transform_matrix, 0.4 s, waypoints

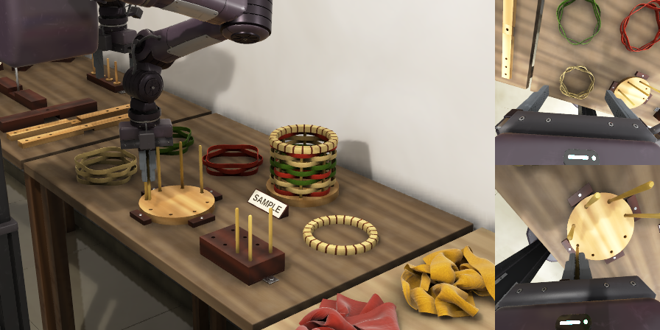R 276 -3 101, 0 0 -100, 88 -47 0, 6. L 373 285 237, 0 0 -100, 26 -97 0, 110. Base. Camera -565 -1444 821, 56 73 -39, 79 -61 -1
right matrix: 0.467 0.884 0.000 0.276 0.884 -0.467 -0.004 -0.003 -0.004 0.001 -1.000 0.101; gripper: 0.006
left matrix: 0.966 0.259 -0.004 0.373 0.259 -0.966 0.000 0.285 -0.004 -0.001 -1.000 0.237; gripper: 0.110
base: 0.000 0.000 0.000

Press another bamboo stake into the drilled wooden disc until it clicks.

right matrix: 0.466 0.885 0.001 0.276 0.885 -0.466 0.000 -0.003 0.000 0.001 -1.000 0.093; gripper: 0.000
left matrix: 0.966 0.258 -0.004 0.373 0.258 -0.966 0.000 0.285 -0.004 -0.001 -1.000 0.236
